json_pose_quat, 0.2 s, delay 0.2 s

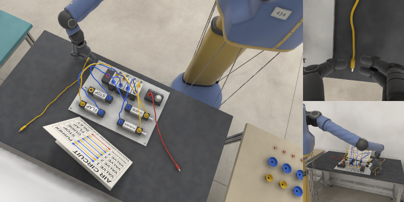R 141 -956 27, -1 1 -100, -28 -96 0, 31, tips 0 -28 159, 15 26 160, -15 25 160. Base. Camera 804 -603 1251, -33 7 -94, -8 99 10
{"arm": {"position": [0.141, -0.956, 0.027], "rotation": [0.002, -0.990, 0.139, 0.006], "gripper": 0.031, "thumb": [0.000, -0.028, 0.159], "index": [0.015, 0.026, 0.160], "middle": [-0.015, 0.025, 0.160]}, "base": [0.000, 0.000, 0.000]}

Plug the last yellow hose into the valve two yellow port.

{"arm": {"position": [0.140, -0.955, 0.007], "rotation": [0.002, -0.990, 0.140, 0.005], "gripper": 0.026, "thumb": [0.000, -0.027, 0.157], "index": [0.015, 0.023, 0.160], "middle": [-0.015, 0.023, 0.160]}}
